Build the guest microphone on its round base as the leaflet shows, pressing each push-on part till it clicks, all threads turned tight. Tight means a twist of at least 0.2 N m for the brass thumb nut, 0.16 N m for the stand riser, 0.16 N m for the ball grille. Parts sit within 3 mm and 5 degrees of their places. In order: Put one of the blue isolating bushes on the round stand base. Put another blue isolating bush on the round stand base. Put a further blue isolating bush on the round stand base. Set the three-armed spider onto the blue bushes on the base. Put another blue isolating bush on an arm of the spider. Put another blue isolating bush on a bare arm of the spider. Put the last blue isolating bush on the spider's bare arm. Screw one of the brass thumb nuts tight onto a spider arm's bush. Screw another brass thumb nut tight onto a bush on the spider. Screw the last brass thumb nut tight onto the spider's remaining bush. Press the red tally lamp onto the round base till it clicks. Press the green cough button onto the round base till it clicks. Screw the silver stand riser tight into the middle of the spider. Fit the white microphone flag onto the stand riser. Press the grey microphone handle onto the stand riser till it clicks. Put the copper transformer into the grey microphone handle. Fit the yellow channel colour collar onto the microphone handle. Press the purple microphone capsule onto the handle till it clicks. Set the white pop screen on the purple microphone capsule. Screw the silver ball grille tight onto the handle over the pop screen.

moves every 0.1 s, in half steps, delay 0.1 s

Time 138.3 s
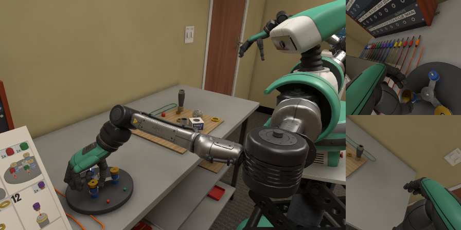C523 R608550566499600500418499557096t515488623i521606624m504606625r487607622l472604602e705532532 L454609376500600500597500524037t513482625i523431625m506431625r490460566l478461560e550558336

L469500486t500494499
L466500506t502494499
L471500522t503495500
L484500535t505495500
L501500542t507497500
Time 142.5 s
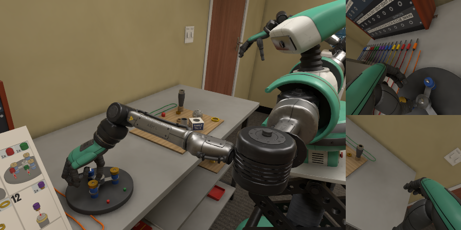C523 R608550566499600500418500557096t515488623i521606624m504606625r487607622l472604602e705532532 L451609380500600500597500524037t514480624i523429625m506428625r490460566l478461560e547559339

L502478500500498500500
L504476494500492500500t498499500
L507480490500486498500t501498500
L513484487500482498500t506497500
L517486489500480500500t506497500
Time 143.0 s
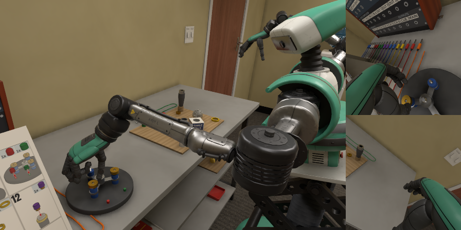C523 R608550566499600500418500557096t515488623i521606624m504606625r487607622l472604602e705532532 L453605379500600500595500531039t509481624i523428625m506428625r490460566l478461560e547558339

L517492491500484500500t505498500
L514498493500488500500
L508500498
hold
hold
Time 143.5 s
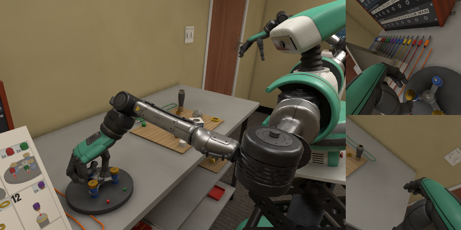C523 R608550566499600500418500557096t515488623i521606624m504606625r487607622l472604602e705532532 L456603378500600500591500541036t515479624i523428625m506428625r490460566l478461560e548558338

L500502498t500501500
L500514498t500496500i500505500m500505500
L502524496
L502528498i500505500m500505500
L500524500t500497500i500505500m500505500
L500516500t500497500i500505500m500505500
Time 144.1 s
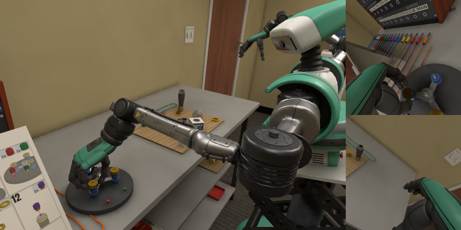C523 R608550566499600500418500557096t515488623i521606624m504606625r487607622l472604602e705532532 L456608377500600500591500541028t515476624i523433625m506433625r490460566l478461560e549558337

Lt500497500i500505500m500505500
Lt500496500i500505500m500505500
Lt500501500i500505500m500505500
Lt501495499i500503499m500503499
Lt502482495i499508497m500508496r500500498l501499498
Lt503469489i498513494m499513493r500500497
